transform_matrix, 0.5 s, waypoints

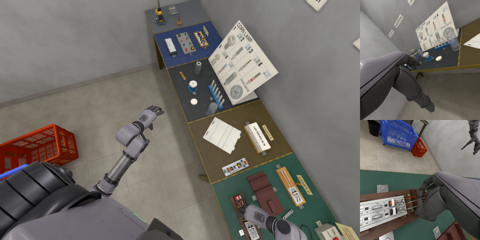R 217 -371 25, 1 -3 -100, -12 99 -3, 0, tips 15 37 108, 22 56 109, 5 44 74, -11 40 66, -27 38 59. L 379 290 160, 34 0 -94, -94 0 -34, 96, tips 15 12 123, 26 -105 124, 5 -106 125, -16 -106 122, -40 -102 103. Base. Camera 208 29 885, 31 19 -93, 52 -85 0
right matrix: -0.992 -0.125 0.006 0.217 -0.125 0.992 -0.034 -0.371 -0.001 -0.034 -0.999 0.025; gripper: 0.000; thumb: 0.015 0.037 0.108; index: 0.022 0.056 0.109; middle: 0.005 0.044 0.074; ring: -0.011 0.040 0.066; little: -0.027 0.038 0.059
left matrix: -0.002 -0.939 0.343 0.379 -1.000 0.002 0.002 0.290 -0.002 -0.343 -0.939 0.160; gripper: 0.096; thumb: 0.015 0.012 0.123; index: 0.026 -0.105 0.124; middle: 0.005 -0.106 0.125; ring: -0.016 -0.106 0.122; little: -0.040 -0.102 0.103
base: 0.000 0.000 0.000

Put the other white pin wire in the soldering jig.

right matrix: -0.992 -0.124 0.005 0.222 -0.124 0.992 -0.033 -0.378 -0.001 -0.034 -0.999 0.025; thumb: 0.015 0.038 0.108; index: 0.021 0.055 0.109; middle: 0.005 0.044 0.073; ring: -0.012 0.040 0.064
left matrix: -0.002 -0.939 0.344 0.380 -1.000 0.002 0.002 0.291 -0.002 -0.344 -0.939 0.159
base: 0.000 -0.001 0.000
